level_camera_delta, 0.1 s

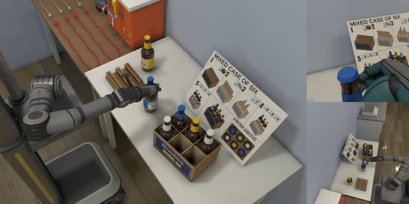R -9 1028 873, 3 62 79, 100 0 -4, 26, tips 13 20 104, 18 59 105, 3 59 105. Base. Camera 1204, 0 80 61, 100 0 0

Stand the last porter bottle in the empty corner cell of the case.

R501490499500500500485t501516496i500489498m500493499 B500500500
